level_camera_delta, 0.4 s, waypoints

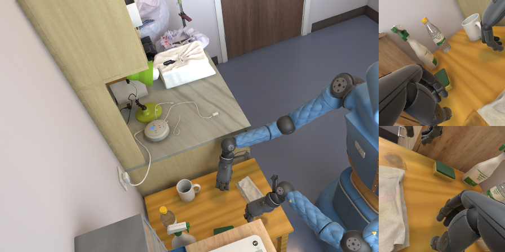R -66 1357 796, -2 100 9, -39 7 -92, 30, tips 17 23 123, 26 70 124, 6 70 125, -15 71 121. L 43 1312 601, -9 100 -1, 98 10 20, 19, tips 17 -29 123, 25 -64 125, 6 -65 124, -14 -64 121. Camera 1914, -14 74 66, 98 19 0

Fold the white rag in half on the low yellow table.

R509510491493447514499t500501500i500501500m500500500r500500500 L500500500500500500499t500500500i500500500m500500500r500500500
